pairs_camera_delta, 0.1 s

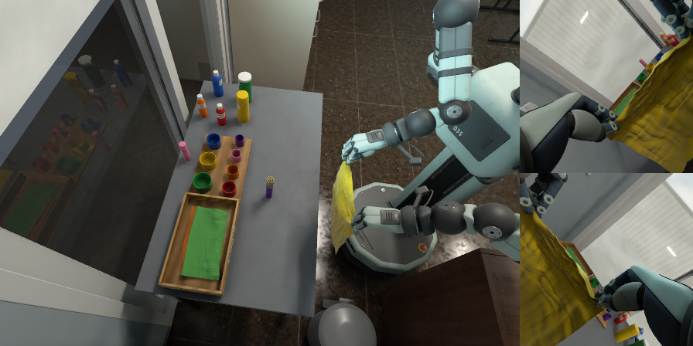R 252 -35 824, -36 50 79, -93 -9 -36, 0, tips 10 34 105, 18 40 105, 3 42 106, -11 39 103. L 244 128 733, -35 42 84, 93 28 24, 0, tips 16 -35 104, 23 -43 106, 4 -39 104, -10 -38 102. Base. Camera 971, 1 -50 -87

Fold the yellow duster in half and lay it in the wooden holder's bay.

R: position x=+2 y=+0 z=-1 thumb thumb_x=+5 thumb_y=+24 thumb_z=-10 index index_x=-2 index_y=-11 index_z=-5 middle middle_x=+1 middle_y=-9 middle_z=-5 ring ring_x=+0 ring_y=+0 ring_z=+0 | L: position x=+2 y=+0 z=-1 grip=+1 thumb thumb_x=-2 thumb_y=-19 thumb_z=-8 index index_x=-6 index_y=+13 index_z=-5 middle middle_x=+0 middle_y=+4 middle_z=-2 ring ring_x=+0 ring_y=-1 ring_z=+0 | base forward=+19 left=-10 turn_left=+1.6
